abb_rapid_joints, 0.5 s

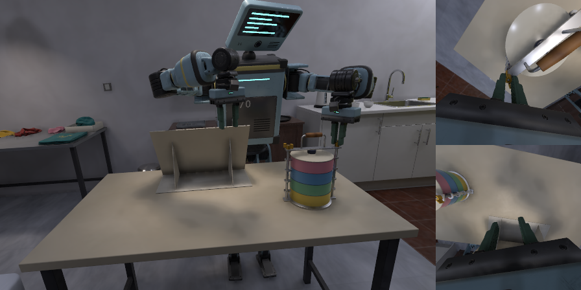R joints 105 31 -79 88 -87 103 35, 503 -163 1130, -1 1 -100, 39 -92 -1, 42. L joints 95 38 -78 90 84 -98 -8, 515 221 1047, 0 0 -100, -85 -52 0, 13. Torso joints 501. Base. Camera 1266 -240 1287, -96 4 -29, 6 100 -5
T_ROB_R: MoveAbsJ [105.4,31.4,-79.2,88.0,-86.6,102.8,34.7], vmax, fine, tool0;
T_ROB_R: g_MoveTo 41.9;
T_ROB_L: MoveAbsJ [94.7,38.4,-77.5,89.7,84.2,-97.9,-8.2], vmax, fine, tool0;
T_ROB_L: g_MoveTo 13.0;
Set_torso [500.6];
Set_base [0.0,0.0,0.0];

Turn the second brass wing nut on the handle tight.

T_ROB_L: MoveAbsJ [94.6,38.5,-77.4,89.7,84.3,-97.9,-46.1], vmax, fine, tool0;
T_ROB_L: g_MoveTo 0.0;
Set_base [0.0,-0.1,0.0];
